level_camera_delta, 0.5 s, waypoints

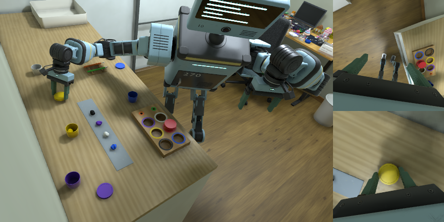R -399 765 805, -10 96 -28, -94 0 33, 56. L 424 510 593, 0 100 0, -100 0 -5, 110. Base. Camera 791, 11 70 71, 99 -16 0

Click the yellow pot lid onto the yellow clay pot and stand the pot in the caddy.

R534438441500500500488 L500500500 B500500500
